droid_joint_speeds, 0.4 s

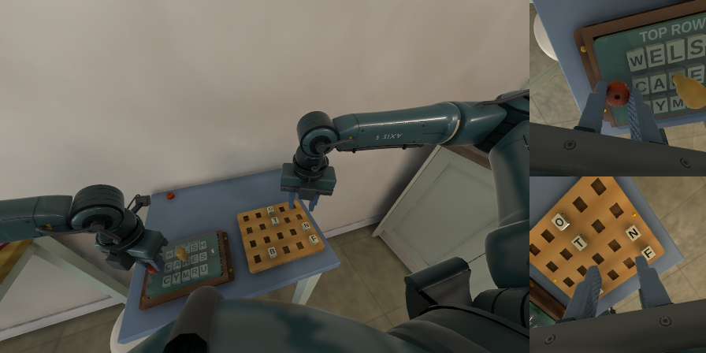R joints 104 54 -103 128 -88 85 -82, 366 -201 142, 7 -4 -100, -43 -90 1, 40. L joints 102 48 -117 124 -94 71 -130, 363 178 61, 0 0 -100, -43 -90 0, 25. Torso joints 378. Base. Camera 110 -25 495, 72 -22 -65, -29 -96 0

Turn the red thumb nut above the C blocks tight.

[0.00, 0.00, 0.00, 0.00, 0.01, 0.00, 0.00, 0.64, 0.00, -0.01, 0.01, 0.00, -0.01, 0.01, -0.53, 1.00, -0.002, 0.000, 0.000, 0.000]
